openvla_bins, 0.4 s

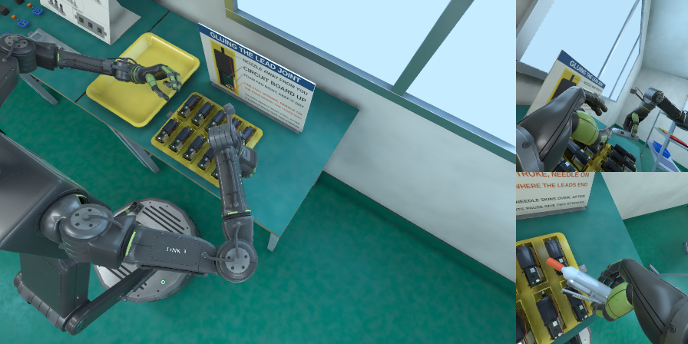R -71 -28 968, -42 28 87, 91 15 39, 40, tips 15 18 124, 21 73 125, 4 74 126, -13 74 122, -27 70 109. L -284 -261 982, 58 80 -17, -74 60 30, 31, tips 15 -24 125, 24 -69 125, 7 -69 125, -10 -41 66, -22 -39 59. Base. Camera 1797, 0 -36 -93

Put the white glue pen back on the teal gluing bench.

165 157 131 117 203 150 67 128 128 128 128 128 128 128 128 128 128 128 128 128 128 128 118 118 124 128 128 128 82 128 128 128 128 128 128 128 128 128 128 128 128 128 128 128 128 128 128
